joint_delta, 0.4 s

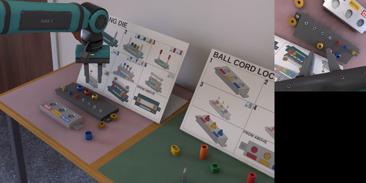R joints 18 1 105 0 74 -46, 627 -187 101, 0 0 -100, -47 88 0, 31. Camera -413 -825 837, 77 35 -54, 43 -90 3

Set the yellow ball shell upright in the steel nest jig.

R498514528500460379500
